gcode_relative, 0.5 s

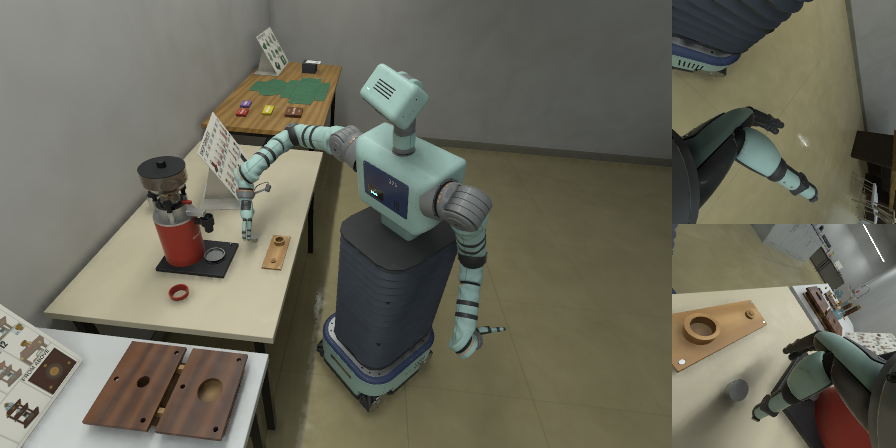R 412 -363 794, 6 -3 -100, 57 82 1, 79, tips 13 -7 104, 18 86 105, 3 85 105. L -130 396 583, -89 44 7, 31 49 82, 81, tips 13 10 103, 18 -89 104, 3 -90 105. Base. Camera 837 597 1633, -52 -59 -62, -77 63 5

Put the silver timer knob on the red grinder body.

T1 G91 G1 X-25.3 Y-10.0 Z-27.1 A1.4 B2.5 C7.0 S79.7
